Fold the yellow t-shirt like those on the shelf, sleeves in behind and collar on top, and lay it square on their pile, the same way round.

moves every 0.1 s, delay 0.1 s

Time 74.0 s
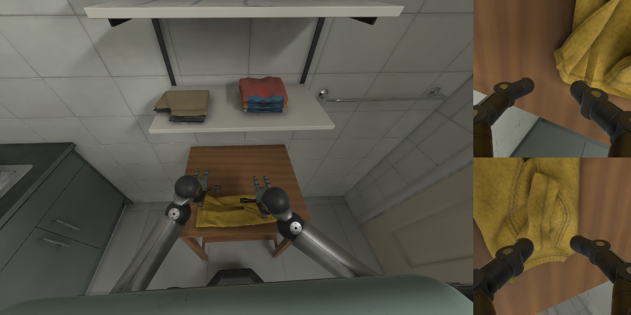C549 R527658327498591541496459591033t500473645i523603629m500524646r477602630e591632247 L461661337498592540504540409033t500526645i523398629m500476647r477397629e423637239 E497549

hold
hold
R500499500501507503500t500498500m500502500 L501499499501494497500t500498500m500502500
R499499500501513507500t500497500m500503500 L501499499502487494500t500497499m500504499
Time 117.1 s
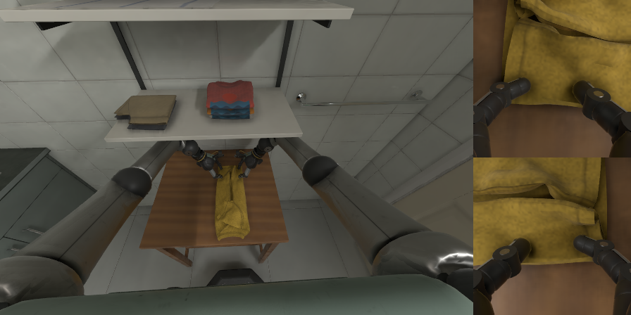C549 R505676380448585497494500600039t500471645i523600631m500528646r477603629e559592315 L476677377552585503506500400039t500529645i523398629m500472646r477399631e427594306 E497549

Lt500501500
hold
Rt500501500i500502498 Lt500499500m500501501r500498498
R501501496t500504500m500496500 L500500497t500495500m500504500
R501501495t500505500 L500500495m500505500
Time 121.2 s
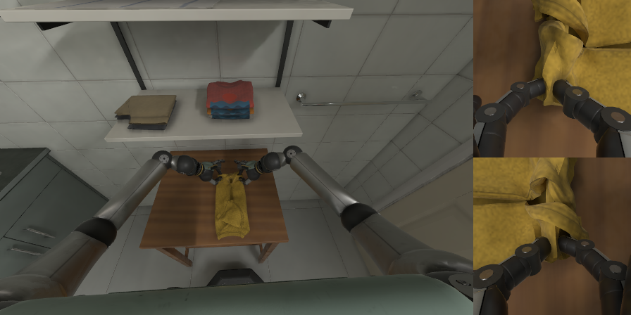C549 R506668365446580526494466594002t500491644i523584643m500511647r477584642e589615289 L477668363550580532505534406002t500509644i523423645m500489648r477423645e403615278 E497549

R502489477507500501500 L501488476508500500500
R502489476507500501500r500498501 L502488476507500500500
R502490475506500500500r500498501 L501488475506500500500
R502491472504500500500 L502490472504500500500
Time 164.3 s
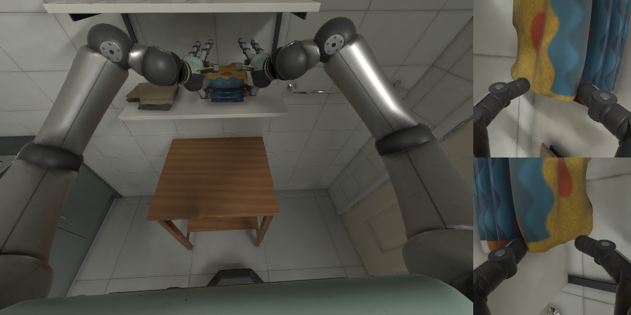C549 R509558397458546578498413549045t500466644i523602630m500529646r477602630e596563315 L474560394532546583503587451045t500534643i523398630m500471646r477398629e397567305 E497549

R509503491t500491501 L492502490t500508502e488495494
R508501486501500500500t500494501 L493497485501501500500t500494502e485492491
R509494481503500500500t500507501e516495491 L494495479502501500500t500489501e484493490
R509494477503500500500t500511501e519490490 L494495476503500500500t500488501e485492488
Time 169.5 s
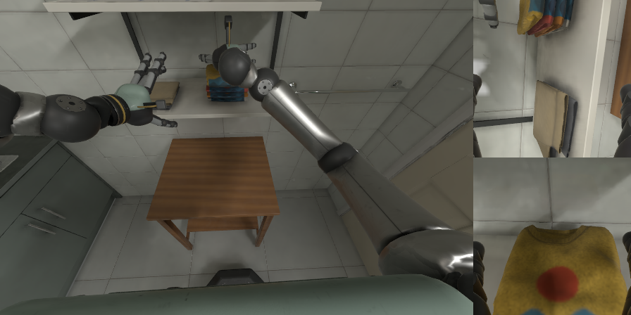C549 R490544407482516597598500518126t500425645i523602629m500574647r477602629e569582319 L449559357532534589502593464126t500576645i523398629m500426647r477397629e362560268 E497549

hold
Re496504499
Re491511497
R500499498e486516495
R500500498500499500500e484516495
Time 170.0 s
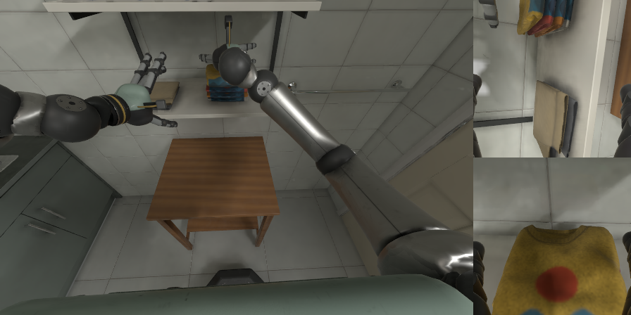C549 R490544407483517597598500518126t500425645i523602629m500574647r477602629e567584318 L449559357532534589502593464126t500576645i523398629m500426647r477397629e362560268 E497549

Re485514495
R501499498e483512495
R500499498500500501500e481512494
R501499496e483511494
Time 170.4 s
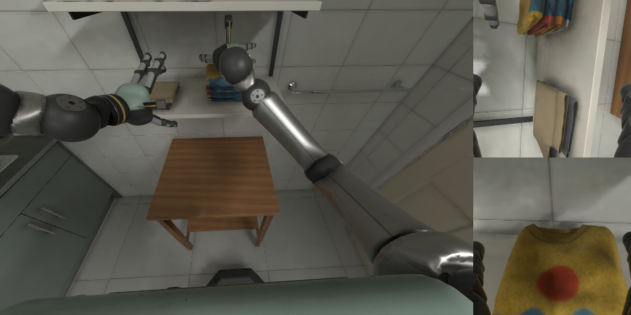C549 R490544406482517597598500518126t500425645i523602629m500574647r477602629e560591315 L449559357532534589502593464126t500576645i523398629m500426647r477397629e362560268 E497549

R508500484e499509495
R515500470
R520500464
R521500463
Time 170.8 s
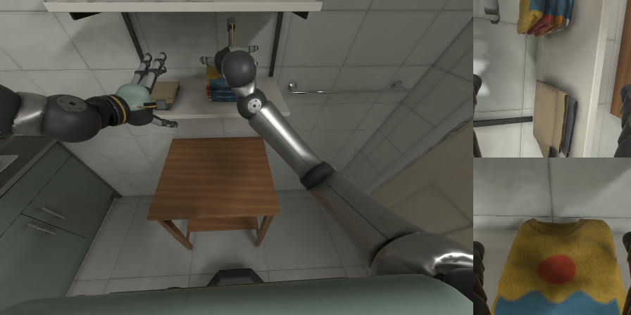C549 R493544400482517597598500518126t500425645i523602629m500574647r477602629e561595313 L449559357532534589502593464126t500576645i523398629m500426647r477397629e363560267 E497549

R519500463
R519501465
R524504470499499499500
R529506474498497499500
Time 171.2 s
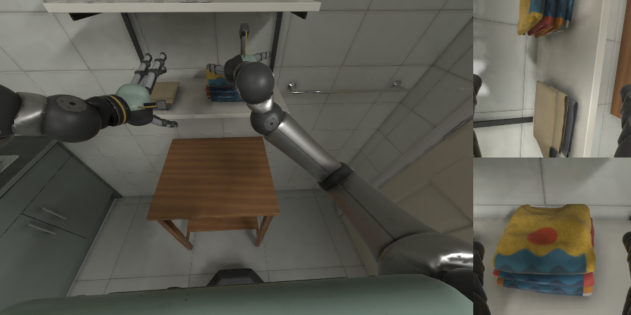C549 R500545385482516597598500518126t500425645i523602629m500574647r477602629e573595312 L449559357532534589502593464126t500576645i523398629m500426647r477397629e362560268 E497549

R532508476498495500500
R533508476498495500500
R533508477499496500500e457546461
R533507477499496500500e448537461
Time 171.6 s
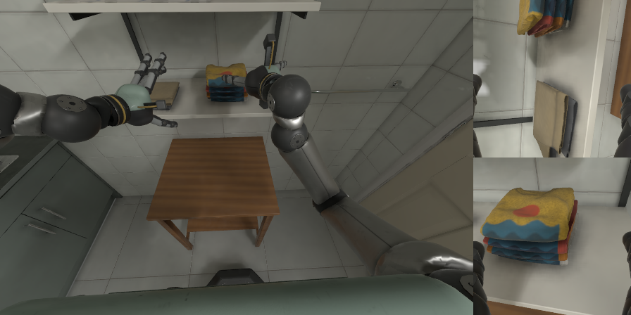C549 R513548374476519595597500524126t500425645i523602629m500574647r477602629e568613299 L449559357532534589502593464126t500576645i523398629m500426647r477397629e362560268 E497549

R533508478499496500500e442525465
R531507479499496500500e447512473
R520506487e469504486
R508501495e493500497
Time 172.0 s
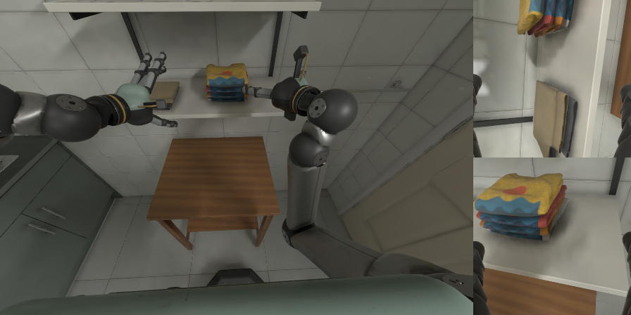C549 R526552365470521593595500531126t500425645i523602629m500574647r477602629e544624284 L449559357532534589502593464126t500576645i523398629m500426647r477397629e362560268 E497549

Re502500501
hold
hold
hold
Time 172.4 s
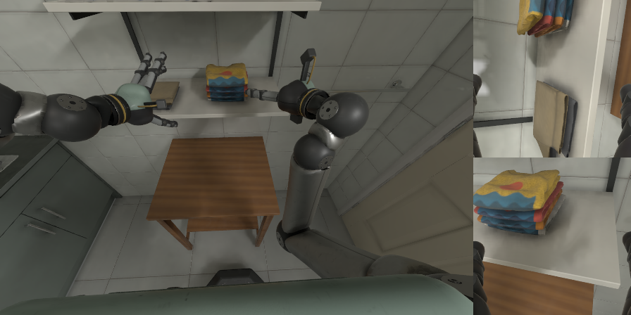C549 R528553364470521593595500531126t500425645i523602629m500574647r477602629e542624283 L449559357532534589502593464126t500576645i523398629m500426647r477397629e362560268 E497549

hold
hold
hold
hold
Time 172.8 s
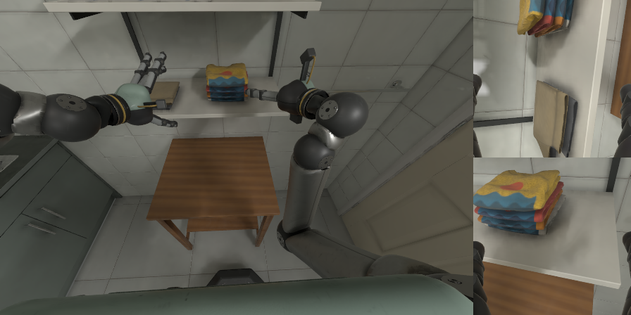C549 R528553364470521593595500531126t500425645i523602629m500574647r477602629e542624283 L449559357532534589502593464126t500576645i523398629m500426647r477397629e362560268 E497549

hold
hold
hold
hold
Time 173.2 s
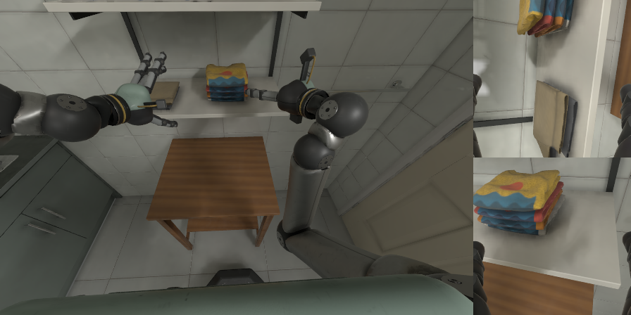C549 R528553364470521593595500531126t500425645i523602629m500574647r477602629e542624283 L449559357532534589502593464126t500576645i523398629m500426647r477397629e362560268 E497549

hold
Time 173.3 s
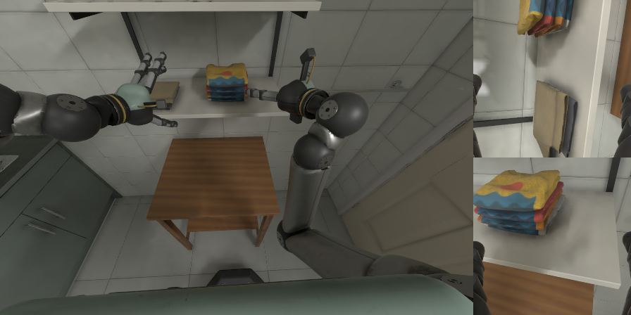C549 R528553364470521593595500531126t500425645i523602629m500574647r477602629e542624283 L449559357532534589502593464126t500576645i523398629m500426647r477397629e362560268 E497549

hold
R501500499
done
